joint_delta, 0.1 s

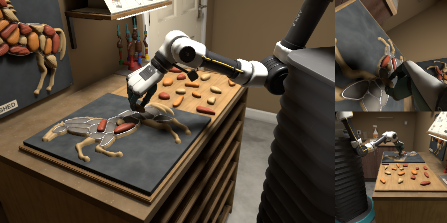R joints 9 7 105 8 -70 -37, 505 -285 76, 21 -35 -91, 86 51 0, 9, tips 15 30 124, 16 62 125, 6 45 63, -10 42 56, -22 42 51. Torso joints 443. Base. Camera 557 489 471, -16 -87 -47, -98 19 -1

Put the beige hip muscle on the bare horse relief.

R499500496499505502491t501511497i501490497m500500500r500500500l500500500 B500500500
